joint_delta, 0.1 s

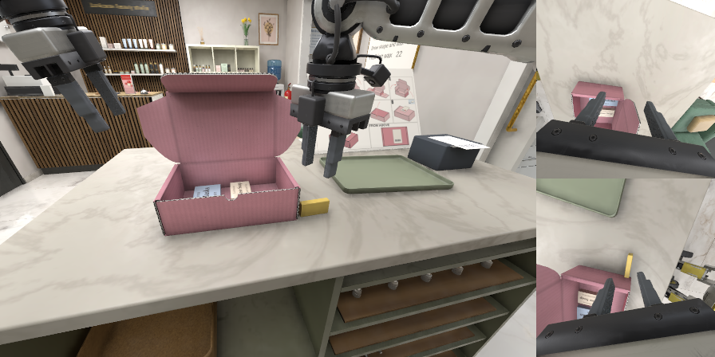R joints 134 37 -106 95 -61 96 -60, 430 -168 987, 10 -2 -99, -91 -41 -8, 40. L joints 119 27 -83 54 -74 106 -56, 542 180 1061, 17 -21 -96, 98 0 18, 68. Torso joints 219. Base. Head -12 27. Camera 130 -18 1122, 87 -18 -45, -20 -98 0

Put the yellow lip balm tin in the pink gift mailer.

R499494459486536488638503 L500499500499500500499500 B500500500
